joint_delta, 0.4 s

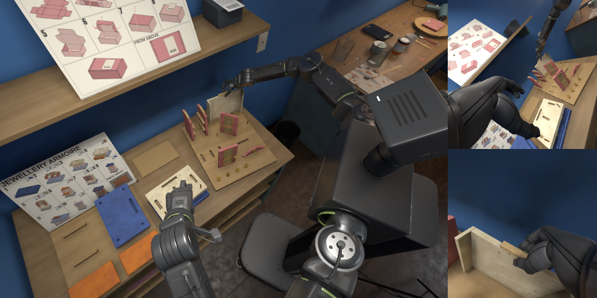R joints 87 51 -123 63 71 -24 77, 654 -430 196, 17 24 -96, 82 -57 0, 6, tips 13 30 104, 18 48 105, 7 48 105, -8 34 49, -17 32 45. L joints 77 82 -57 119 114 -62 -20, 442 251 474, 11 -17 -98, -55 81 -20, 66, tips 13 0 105, 20 -79 105, 5 -78 105, -8 -34 55, -18 -33 50. Torso joints 913. Base. Camera 287 390 1069, 21 -49 -85, -89 -45 4

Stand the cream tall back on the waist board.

R593626545728210389695494t505536479i498482492m497484490r500500500l500500500 L500501501501501500500499t500501499i500501500m500500500r500500499l500500500 B500500500
